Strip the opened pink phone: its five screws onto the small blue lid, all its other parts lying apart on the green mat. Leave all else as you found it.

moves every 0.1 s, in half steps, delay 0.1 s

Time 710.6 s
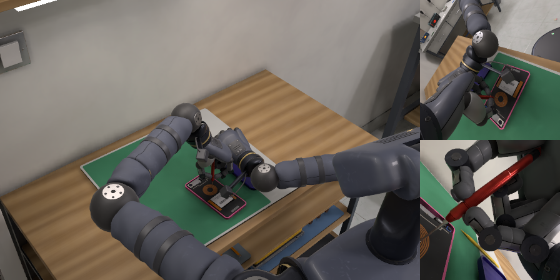C541 R511736520475564573448428545000t535565602i521542564m505540564r490538559l478538555e617710477 L507734484481598498405482473000t518464606i519443608m506455563r489457556l478458551e459679410

hold
hold
L500502500500494500500t500493497
L500502500500490500500t500492496i500505498
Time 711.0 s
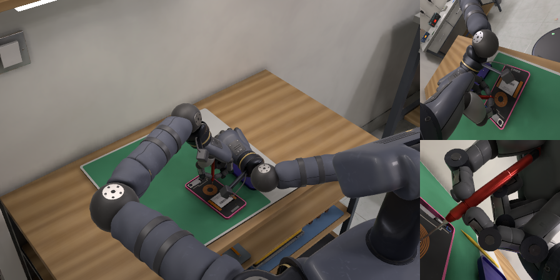C541 R511736520475564573448428545000t535565602i521542564m505540564r490538559l478538555e617710476 L507734484481598498406482473000t518464606i519443608m506455563r489457556l478458551e459679410

L500504500500484500500i501505498
L499504502500478500500e495488493
L497504500500474500500
L497504500500470500500
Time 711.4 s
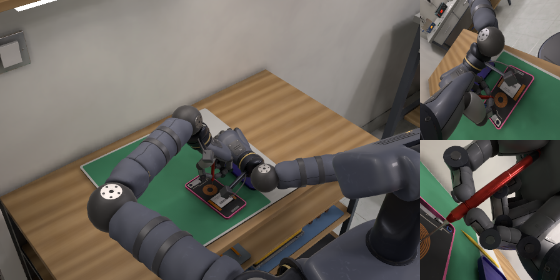C541 R511736520475564573448428545000t535565602i521542564m505540564r490538559l478538555e617710477 L507734484482598496410482460000t517464607i519444608m506455563r489457556l478458551e458678409

L497504500500468500500
L498504499500468500500
L498504499500468500500
L497504500500466500500
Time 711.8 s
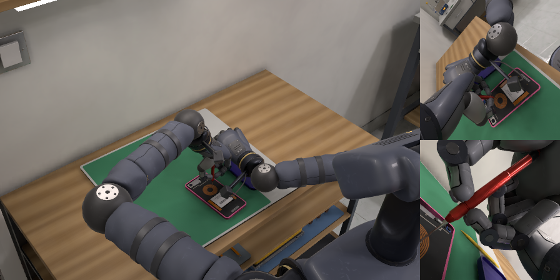C541 R511736520475564573448428545000t535565602i521542564m505540564r490538559l478538555e617710477 L507734484483598492422482440000t517464607i519444608m506455563r489457556l478458551e456676407

L498504499499466502500
L498504499499468502500
L498504499500468500500e498486496
L498504499500468500500
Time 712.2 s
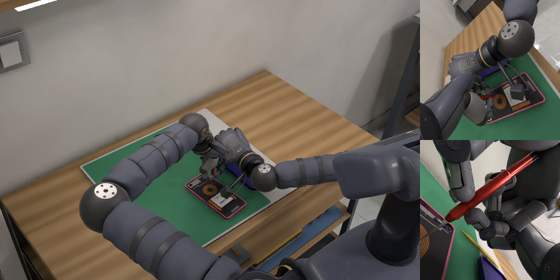C541 R511736520475564573448428545000t535565602i521542564m505540564r490538559l478538555e617710477 L507734484485598488439481423000t517464607i519443608m506455563r489457556l478458551e455674406

R500500500 L498504499500468500500
L498504499500468500500
L498504499500468500500
L498504499500466500500
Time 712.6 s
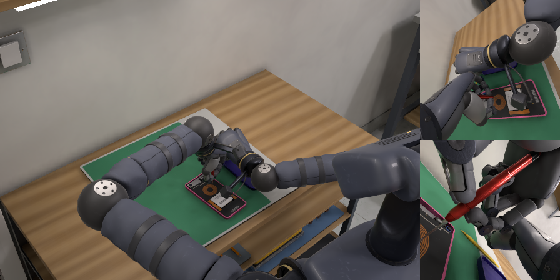C541 R511736520475564573448428545000t535565602i521542564m505540564r490538559l478538555e617710477 L507734484489598485459482411000t517464607i519443608m506455563r489457556l478458551e455671405

L498504499499466502500e505486504
L498504499499468502500
L498504499500468500500
L498504499500468500500
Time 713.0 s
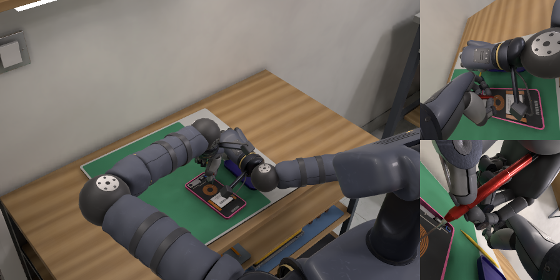C541 R512736520475564573448428545000t535565602i521542564m505540564r490538559l478538555e617710477 L507734483493598483482482403000t517464607i519443608m506455563r489457556l478458551e456669406

L498504499500476500500
L501504498499484502500
L500504500497490500500
hold
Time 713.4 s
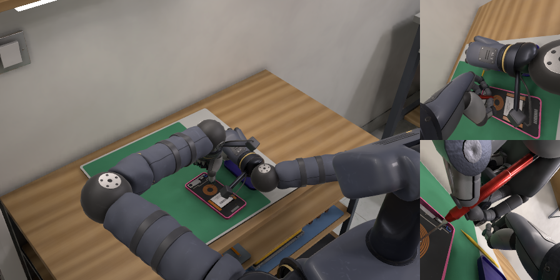C541 R512736520475564573448428545000t535565602i521542564m505540564r490538559l478538555e617710477 L507734483496598482497482402000t517464607i519443608m506455563r489457556l478458551e457668407

L500504497500500500500
Lt501491496
hold
hold
